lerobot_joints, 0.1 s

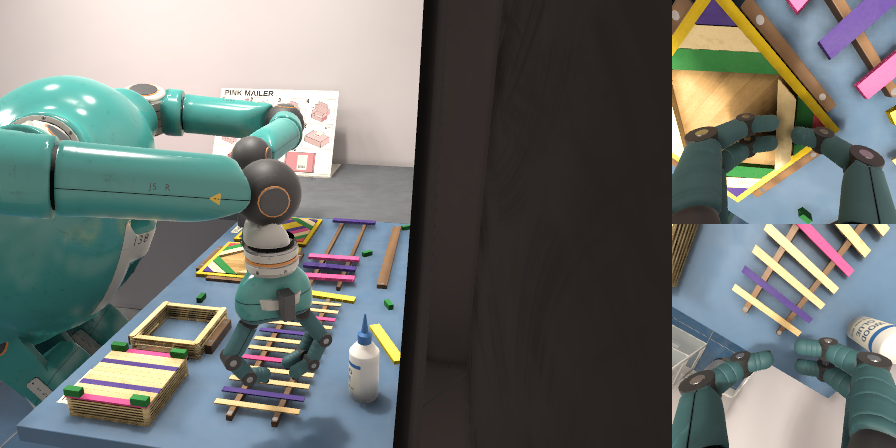R joints 71 104 -50 99 102 -80 -11, 456 -485 870, 1 1 -100, 88 47 1, 20, tips 0 -19 129, 12 18 131, -12 18 131. L joints 108 30 -76 109 -98 92 46, 383 -42 812, 5 5 -100, 55 -84 -1, 12, tips 0 15 129, 12 -13 131, -12 -13 131. Torso joints 386. Base. Camera 522 -1040 1272, 1 94 -34, 100 -1 0
{"right_j1.pos": 70.7, "right_j2.pos": 104.4, "right_j3.pos": -50.4, "right_j4.pos": 99.0, "right_j5.pos": 102.3, "right_j6.pos": -80.0, "right_j7.pos": -11.3, "right_grip.pos": 16, "right_thumb_x.pos": 0.0, "right_thumb_y.pos": -18.9, "right_thumb_z.pos": 129.2, "right_index_x.pos": 11.5, "right_index_y.pos": 18.1, "right_index_z.pos": 130.9, "right_middle_x.pos": -11.5, "right_middle_y.pos": 18.0, "right_middle_z.pos": 131.0, "left_j1.pos": 107.7, "left_j2.pos": 29.6, "left_j3.pos": -75.8, "left_j4.pos": 109.2, "left_j5.pos": -98.3, "left_j6.pos": 92.4, "left_j7.pos": 45.9, "left_grip.pos": 9, "left_thumb_x.pos": 0.0, "left_thumb_y.pos": 15.5, "left_thumb_z.pos": 129.3, "left_index_x.pos": 11.5, "left_index_y.pos": -13.1, "left_index_z.pos": 131.3, "left_middle_x.pos": -11.5, "left_middle_y.pos": -13.3, "left_middle_z.pos": 130.7, "t1.pos": 386.3, "forward.pos": 0.0, "left.pos": 0.0, "turn_left.pos": 0.0}

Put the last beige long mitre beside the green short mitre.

{"right_j1.pos": 70.7, "right_j2.pos": 104.4, "right_j3.pos": -50.4, "right_j4.pos": 99.0, "right_j5.pos": 102.3, "right_j6.pos": -80.0, "right_j7.pos": -11.3, "right_grip.pos": 16, "right_thumb_x.pos": 0.0, "right_thumb_y.pos": -19.1, "right_thumb_z.pos": 129.3, "right_index_x.pos": 11.5, "right_index_y.pos": 17.5, "right_index_z.pos": 130.9, "right_middle_x.pos": -11.5, "right_middle_y.pos": 18.1, "right_middle_z.pos": 130.9, "left_j1.pos": 106.9, "left_j2.pos": 30.2, "left_j3.pos": -75.2, "left_j4.pos": 108.4, "left_j5.pos": -97.6, "left_j6.pos": 91.4, "left_j7.pos": 44.4, "left_grip.pos": 0, "left_thumb_x.pos": 0.0, "left_thumb_y.pos": 12.6, "left_thumb_z.pos": 127.8, "left_index_x.pos": 11.5, "left_index_y.pos": -10.0, "left_index_z.pos": 129.9, "left_middle_x.pos": -11.5, "left_middle_y.pos": -11.5, "left_middle_z.pos": 129.4, "t1.pos": 386.3, "forward.pos": -0.1, "left.pos": -0.1, "turn_left.pos": 0.0}
